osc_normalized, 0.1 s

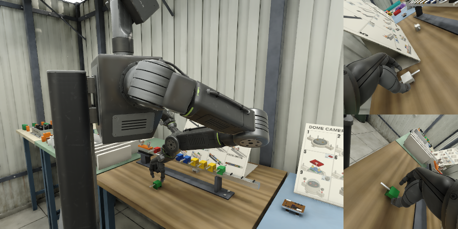R 196 103 46, 0 -1 -100, -38 93 0, 26, tips 12 12 105, 12 66 105, 5 36 63, -8 34 56, -18 33 50. L 459 450 45, -18 -11 -98, -52 85 0, 27, tips 13 -12 104, 13 -66 105, 5 -37 62, -8 -34 56, -18 -33 49. Base. Camera -86 -640 454, 42 89 -17, 90 -43 -1

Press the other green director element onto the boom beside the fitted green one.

[0.000, 0.000, 0.000, 0.000, 0.000, 0.000, 0.34, 0.000, 0.000, 0.000, 0.000, 0.000, 0.000, 0.000, 0.000, 0.000, 0.000, 0.000, 0.000, 0.000, 0.000, 0.000, 0.002, -0.002, 0.001, 0.000, 0.000, 0.000, 0.32, 0.000, 0.000, 0.000, 0.000, 0.000, 0.000, 0.000, 0.000, 0.000, 0.000, 0.000, 0.000, 0.000, 0.000, 0.000, 0.000, 0.000, 0.000]
